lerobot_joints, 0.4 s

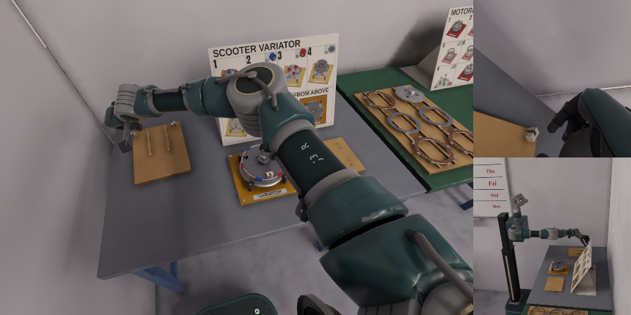R joints 89 -2 -109 57 69 -32 -2, 696 189 61, 48 -16 -86, 34 94 1, 17, tips 15 25 124, 15 69 126, 7 43 74, -10 40 66, -21 39 60. Torso joints 662. Base. Camera 127 -20 556, 59 -15 -80, -25 -97 0
{"j1.pos": 88.7, "j2.pos": -2.2, "j3.pos": -109.4, "j4.pos": 57.5, "j5.pos": 68.9, "j6.pos": -31.9, "j7.pos": -2.0, "grip.pos": 17, "thumb_x.pos": 14.8, "thumb_y.pos": 24.6, "thumb_z.pos": 124.3, "index_x.pos": 15.3, "index_y.pos": 68.9, "index_z.pos": 125.5, "middle_x.pos": 6.6, "middle_y.pos": 43.5, "middle_z.pos": 73.8, "ring_x.pos": -9.6, "ring_y.pos": 39.9, "ring_z.pos": 65.6, "little_x.pos": -21.1, "little_y.pos": 38.9, "little_z.pos": 59.8, "t1.pos": 662.3, "forward.pos": 0.0, "left.pos": 0.0, "turn_left.pos": 0.0}

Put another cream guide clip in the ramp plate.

{"j1.pos": 81.7, "j2.pos": -7.4, "j3.pos": -101.7, "j4.pos": 50.9, "j5.pos": 51.9, "j6.pos": -41.9, "j7.pos": 11.6, "grip.pos": 12, "thumb_x.pos": 14.8, "thumb_y.pos": 28.6, "thumb_z.pos": 124.3, "index_x.pos": 14.8, "index_y.pos": 64.9, "index_z.pos": 125.5, "middle_x.pos": 6.5, "middle_y.pos": 43.4, "middle_z.pos": 73.8, "ring_x.pos": -9.6, "ring_y.pos": 39.9, "ring_z.pos": 65.7, "little_x.pos": -20.9, "little_y.pos": 38.9, "little_z.pos": 59.9, "t1.pos": 663.0, "forward.pos": -0.1, "left.pos": 0.0, "turn_left.pos": 0.0}
